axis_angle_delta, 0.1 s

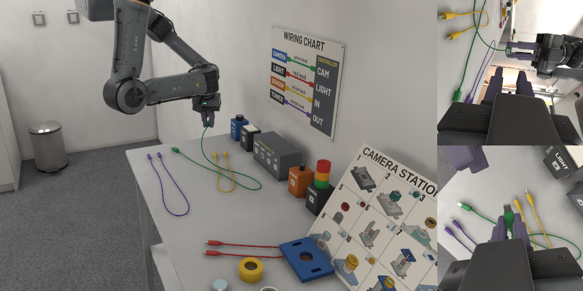R 290 -89 145, 17 25 -95, 82 -57 0, 15. L 319 14 154, -42 -90 -10, -13 -5 99, 27. Base. Camera -268 -1335 685, 39 82 -42, 90 -44 -1

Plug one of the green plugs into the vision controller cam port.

right position: 1.0 -3.8 -2.1; rotation: -0.01 0.04 -1.00 16.0; gripper: 0.0
left position: 0.9 3.9 0.3; rotation: -0.08 -0.95 -0.29 17.4; gripper: 3.0
